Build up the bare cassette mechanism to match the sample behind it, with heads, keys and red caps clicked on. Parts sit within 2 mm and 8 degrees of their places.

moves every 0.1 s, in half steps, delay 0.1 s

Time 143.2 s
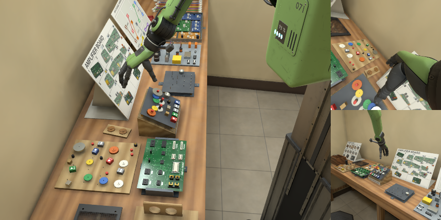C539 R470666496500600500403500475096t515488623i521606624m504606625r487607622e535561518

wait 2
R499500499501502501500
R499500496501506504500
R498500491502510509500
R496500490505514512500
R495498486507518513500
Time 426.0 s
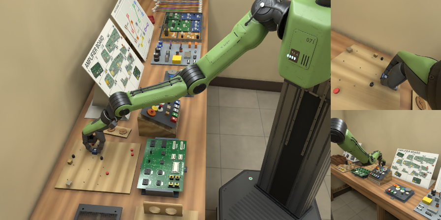C539 R426713456498599489400499507006t516532624i515562625m507544571r490540563e519662491

R501500491546434503500i500497500
R503502490545432507500
R506502492543432514500
R506502494543434519500
R509504495540436524500
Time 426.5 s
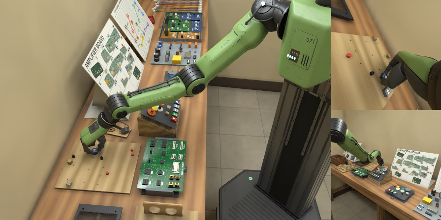C539 R427713455488597522410499455006t516532624i515562625m507544571r490541562e518661489

R509504497535444526500
R509506497528454524500i500498499
R506504498516472515500t500501500i500499500
R502502499506490506500t500499500i500501500
Rt500498500i500502500
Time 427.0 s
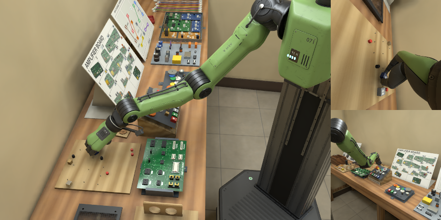C539 R427714455460585535434500425007t515532624i515563626m507544571r490541562e525668492

Rt500496500i500504500
R500500500500500500500
R500498500m500500501r500500501
Rt500498500m500500502r500499502
Rr500499503
Rm499500502
R500498500
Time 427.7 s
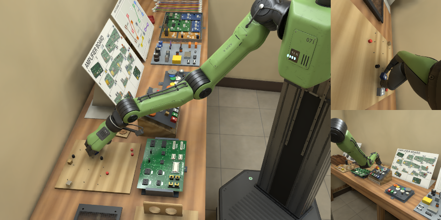C539 R427714455460585535434500425013t515527624i515567626m507544573r490540565e525668492

R500488500497506497500m500500502r500500501
R498480501493514492500t500498501i500502500
R498480505481530483500m500500501
R497488510470548477500
R500492517461566474500
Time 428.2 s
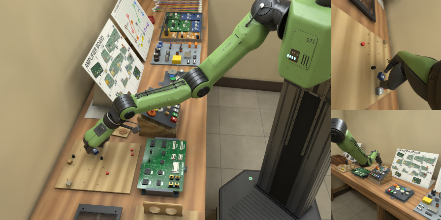C539 R427711456476592531420499440016t515525625i515569626m506544574r490540566e522665491

R499490522453580474500
R502492523447586483500
R502494518445586490500
R505500515442584499500
R502500512439580507500
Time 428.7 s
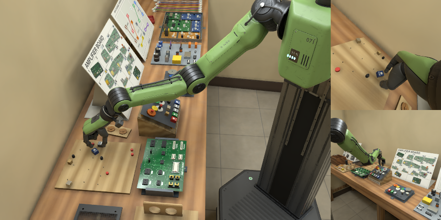C539 R429709459498600491400499509016t515525625i515569626m506544574r490540566e520664495

R506504511441566513500
R505502509448548516500
R505502507468526511500
R501500502487510505500
hold
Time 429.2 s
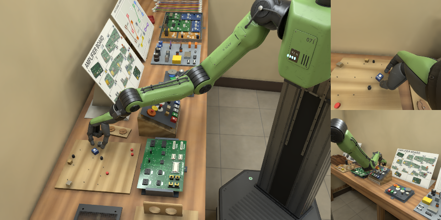C539 R429710460481590460410500544016t515525625i515569626m506544574r490540566e527671503

hold
R495500493521482493500t500503499i500498499
R491498486540464486500t500502500i500498500
R486494478552444486500
R487498475557430488500
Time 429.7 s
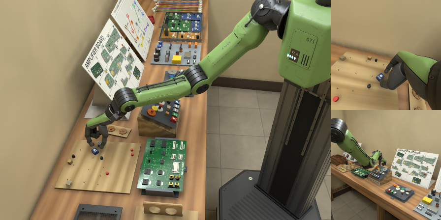C539 R428710459492596475404499529014t515527624i516567625m506544574r490540566e523668499

R490498478558420496500
R494498483556418503500
R502500489553418513500
R507502491550420520500
R509504495545430524500
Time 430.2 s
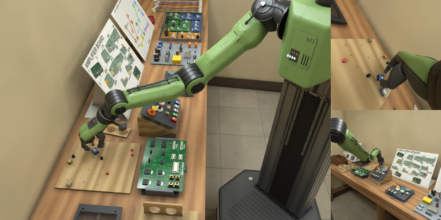C539 R427710456487596524411499454014t515527625i516567626m506544574r490540566e519662490

R507504495536444523500
R502512495521466516500
R501520496508486506500
R499520496
R499512498t500505500i500495500
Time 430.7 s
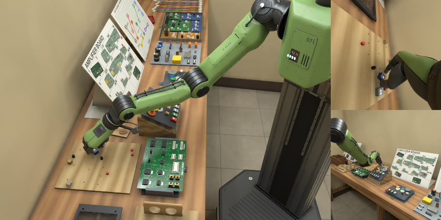C539 R426712455468589534427500431014t515527625i516567626m506544574r490540566e523666491

R500506500t500506500i500494500
Rt500502499i500498499
Rt500504499i500496499m500500498r500500499
R500500500501498502500t500502500i500498500m500499500r500500501
R500500500503494503500t500503500i500497500m500500499r500500499
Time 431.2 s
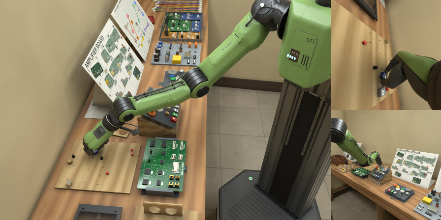C539 R426713455469589533427500431007t515531624i516562625m506544574r490540566e522665490

R502502499506490506500t500502499m500500499r500500498
R504502499507488508500t500504499i500496499m500500498
R504504499507488508500t500503499i500497499
Rt500501500i500499500m500500501r500500501
Rt500499500i500501500r500500502
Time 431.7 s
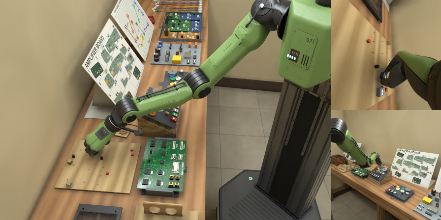C539 R426714455460585535434500425006t515532624i515562626m506543572r490540564e524668492

Rt500497500i500503500
Rt500496500i500504500
Rt500495500i500505500
hold
hold
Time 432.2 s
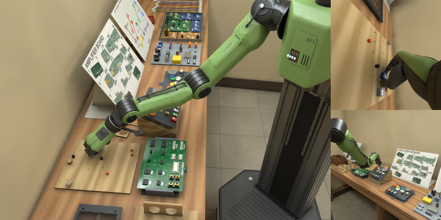C539 R426714455460585535434500425014t515527624i515567626m506544574r490540566e524668492

hold
R500498500i499500500m500500501
R500496500
R498488501497504497500
R498482501493512492500t500499500i500501500
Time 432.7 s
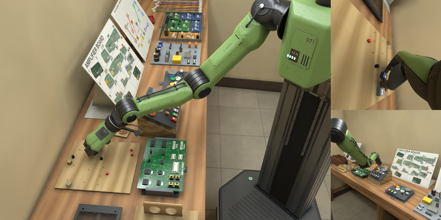C539 R426713455462585535433500426015t515526624i515568626m506544574r490540566e524667492

R498480505482530485500
R500488511472548476500
R500490517461566474500
R499490522453580476500
R502494523447586483500
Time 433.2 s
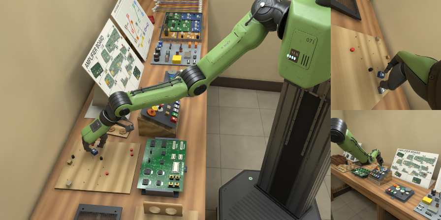C539 R427710458492598520407499463016t515525624i515568626m506544575r490540566e519662491

R502496518445588490500
R503498514442584499500
R503500514441578506500
R506502511441566514500
R507502508448550516500
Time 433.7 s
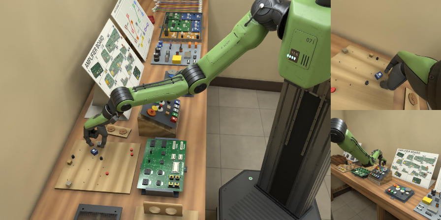C539 R428710459490596472405499533016t515525624i515568626m506544575r490540566e523667499

R504502505468528511500
R501500502487510505500
hold
hold
R491510486496498501500
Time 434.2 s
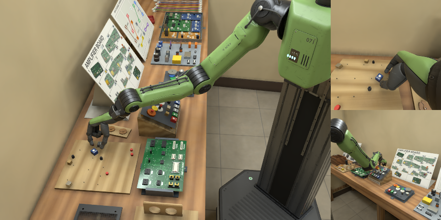C539 R428710460481590461410500544016t515525624i515568626m506544575r490540566e526670502

R484520472492496503500
R487522475
R494514489t500505500i500495500
Rt500504499i500496499m500500499
Ri500496499m500500498r500500498
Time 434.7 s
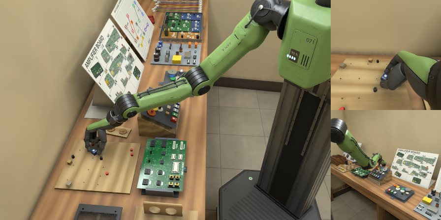C539 R426714456480588457410501543013t515527624i515566626m506544575r490540566e525669499

Rt500501500m500499500r500500501
R500500500504498499500t500502500i500497500m500500499r500500499
R497500497517486494500m500500498r500500499
R495498493534472488500r500501498
R495496491546456486500t501503499m500500498r500501498
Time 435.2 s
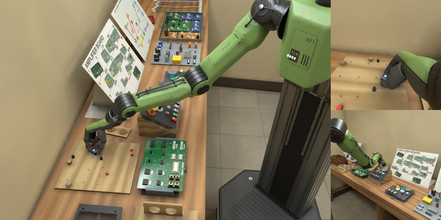C539 R426714456485592463407500537011t515528624i515564625m506544572r490540564e524668497

R497496491551446488500
R497498492551438495500m500500499r500500499
R499500492549434500500i500497499
R502502493546434505500
R504502492543434508500
